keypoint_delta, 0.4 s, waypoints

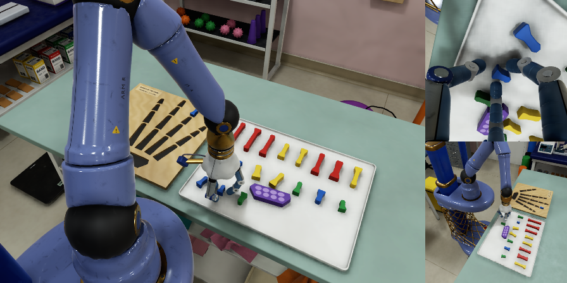R 16 718 540, 0 100 0, 49 0 87, 32, tips 0 -24 147, 21 12 147, -21 12 147. Base. Camera 741, 0 71 71, 100 1 0

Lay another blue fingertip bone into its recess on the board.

R500500500507499513493499488t500507500i493496500m507496500 B500500500
